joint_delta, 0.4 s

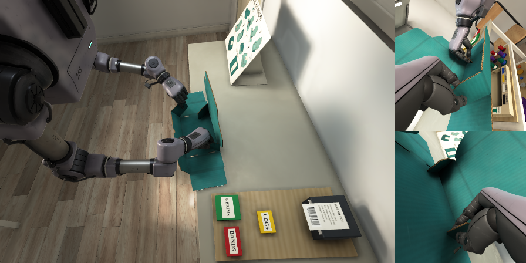R joints -20 -4 100 -133 38 94, 404 -70 826, 47 2 -88, 58 74 33, 0, tips 8 36 121, 20 44 123, 5 46 61, -12 43 56, -28 40 51. L joints -33 16 109 -103 43 84, 302 133 853, 40 -21 -89, -43 82 -39, 0, tips 14 -42 123, 21 -53 125, 5 -44 71, -11 -40 63, -27 -38 57. Torso joints 673. Base. Camera 389 -488 1559, -3 55 -83, 100 -6 -8

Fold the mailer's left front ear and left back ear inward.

R501499472521496474500t511525490i498474483m500499502r500500500l500500500 L599502495384695597501t506470483i498533479m500500496r500500496l500500498 T499 B500500500
